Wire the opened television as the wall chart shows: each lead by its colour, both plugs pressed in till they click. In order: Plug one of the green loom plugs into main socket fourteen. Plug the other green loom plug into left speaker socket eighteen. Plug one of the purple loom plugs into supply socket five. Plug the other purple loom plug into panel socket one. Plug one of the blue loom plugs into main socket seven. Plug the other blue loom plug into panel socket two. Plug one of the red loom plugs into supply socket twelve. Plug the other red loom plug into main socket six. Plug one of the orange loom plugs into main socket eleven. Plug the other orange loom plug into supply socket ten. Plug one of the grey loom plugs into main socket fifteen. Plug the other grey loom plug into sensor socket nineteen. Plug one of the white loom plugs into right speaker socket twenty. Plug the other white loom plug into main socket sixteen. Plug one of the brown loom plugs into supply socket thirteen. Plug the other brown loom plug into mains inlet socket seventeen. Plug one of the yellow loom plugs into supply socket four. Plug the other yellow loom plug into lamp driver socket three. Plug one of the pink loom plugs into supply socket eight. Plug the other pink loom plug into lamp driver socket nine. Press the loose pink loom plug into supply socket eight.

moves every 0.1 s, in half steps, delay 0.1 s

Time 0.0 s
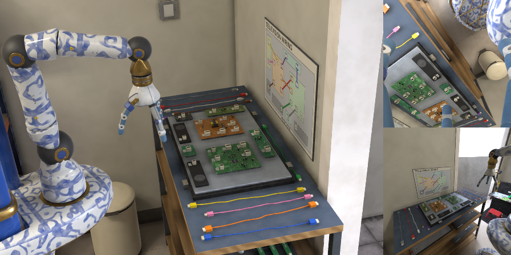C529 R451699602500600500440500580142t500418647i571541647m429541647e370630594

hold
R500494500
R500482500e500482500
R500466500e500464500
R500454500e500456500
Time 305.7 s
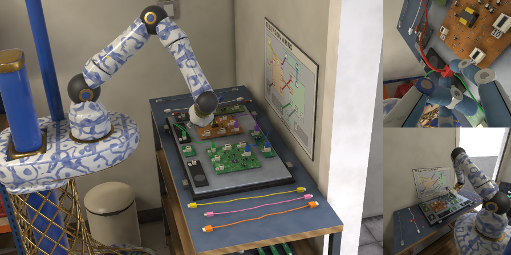C529 R487742686485567573513574434023t500529602i515504650m486504649e457640678

hold
R500498500
hold
R506500500
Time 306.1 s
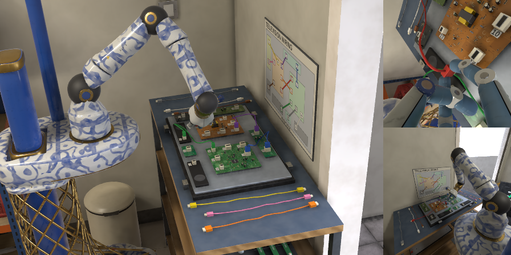C529 R487743686485567573513574434023t500529602i515504650m486504649e457640678

R516502501
R528506502501500499500
R540510501
R537514501
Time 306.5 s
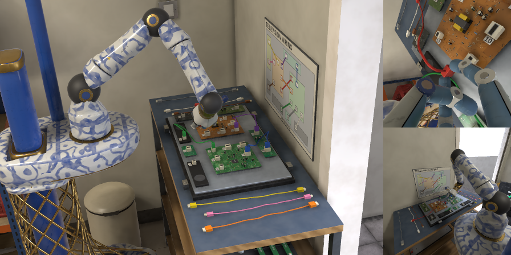C529 R492744686485567573513575435023t500529602i515504650m486504649e459642678

R526516505
R512512505
R500508503
R496506502501500499500
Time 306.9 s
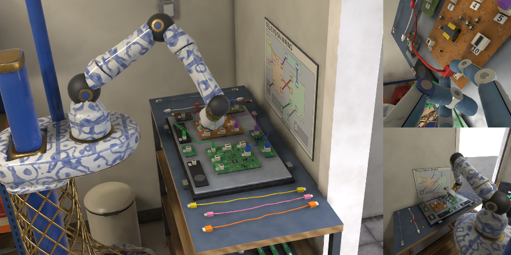C529 R497747687485567573513575435023t500529602i515504650m486504649e462647677

hold
hold
R500500500
R500504500
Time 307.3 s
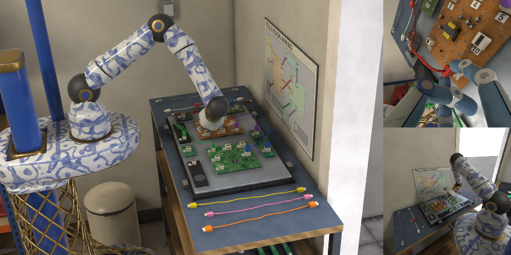C529 R496747687486566574513575435023t500529602i515504650m486504649e462647677

R499506501
R496504502
R496504502
R497504500
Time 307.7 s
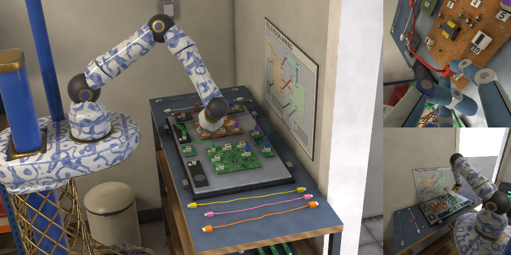C529 R496748687486566574513575435023t500529602i515504650m486504649e463647677

R499506501
R499506501
R500506500
hold
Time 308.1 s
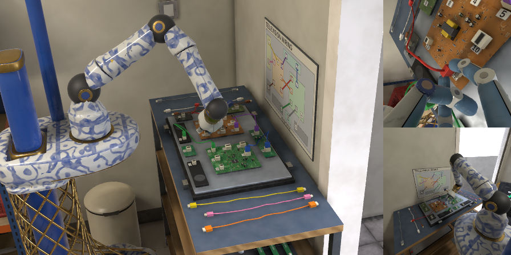C529 R496749687486566574513575435023t500529602i515503649m486502649e463648677

R499504501
hold
hold
R500502503493500499500
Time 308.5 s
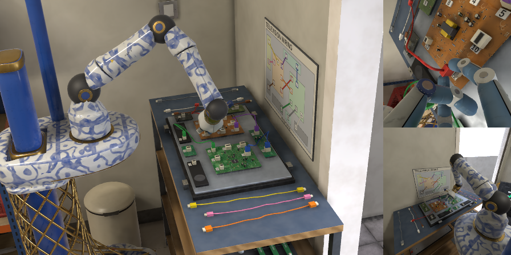C529 R496750687486566574514575435023t500529602i515502649m487502648e463648677

R499502504483500498500
R497500506473500497500e475478545
R497500506466500496500
R498502509460500493500
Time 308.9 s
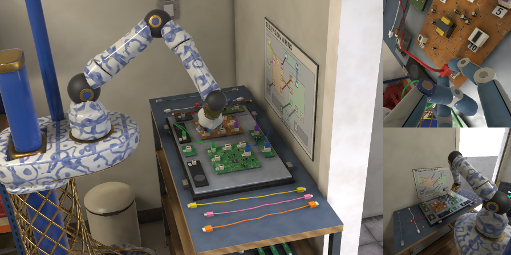C529 R496750687487577563515564425023t500529602i516502649m487501648e460645682

R498502509457500493500
R496504510454498493500
R496504510453498495500
R498504509454500493500
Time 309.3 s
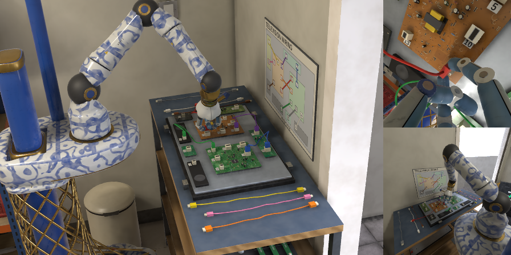C529 R495750688492594532518533407022t500529602i516502649m487501648e447638698

R498504509457500493500e451508574
R498504509459500495500
R499504507462500495500
R499504504471498496500
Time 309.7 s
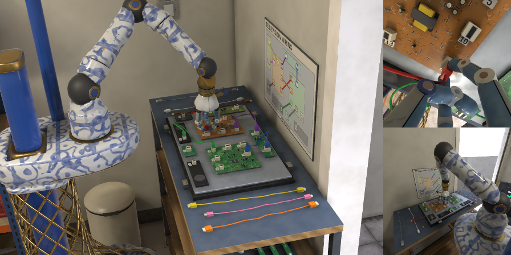C529 R495751689496600503519503402022t500529602i515503649m488502648e437640713

R500504503483498498500
R500502500497500500500
R499502499509500502500
hold
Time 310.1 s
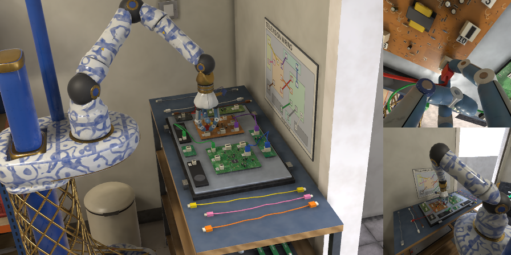C529 R495751689497600498520498402021t500529602i514503649m488502648e435641716

R500500500503500500500
hold
R499502499
hold
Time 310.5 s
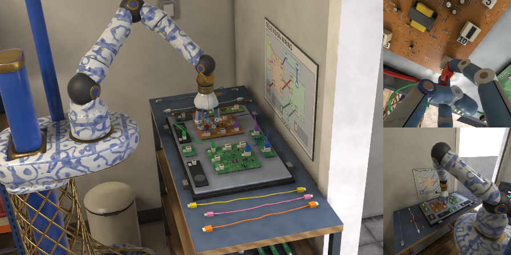C529 R495751689497600500520501402022t500529602i515503650m487502648e436640714

hold
Rt500494510
Rt500488520
Rt500489519
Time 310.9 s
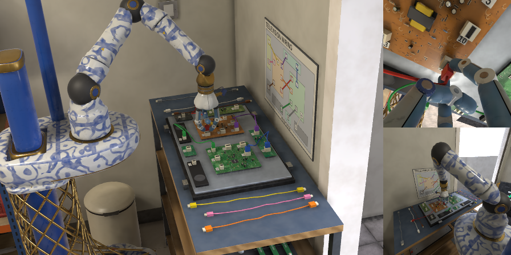C529 R495751689497600500520501402020t500524611i516503650m487502648e436640714

Rt500493513
Rt500497507
Rt500498505
Rt500498505
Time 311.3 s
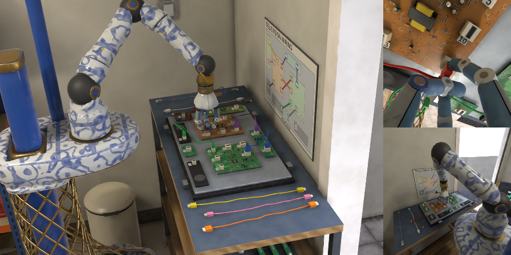C529 R495751689497600500520501402015t500518623i516503650m487501648e436640714

hold
hold
hold
R499504499500498500500
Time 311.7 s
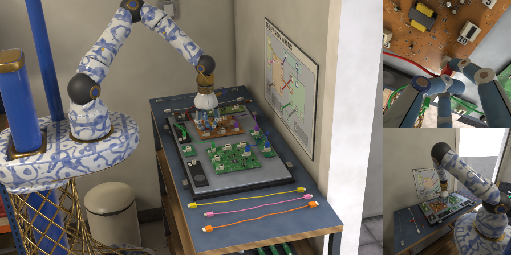C529 R495751689497600500520501402015t500517626i516503650m487501648e436640714

R497506500501494499500
R497508500501498496500
R497510500501504496500
R497512500
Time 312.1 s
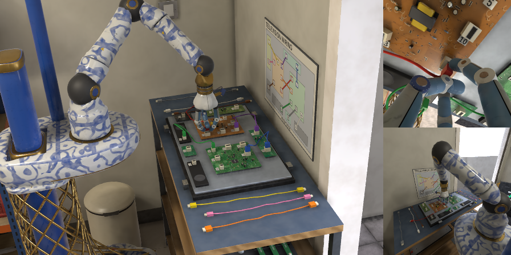C529 R495751689500600501521501402015t500517626i516503650m487501648e436639713

R497514500500500500500
R497514500500492497500
R497514500500488497500
R497514500500492500500
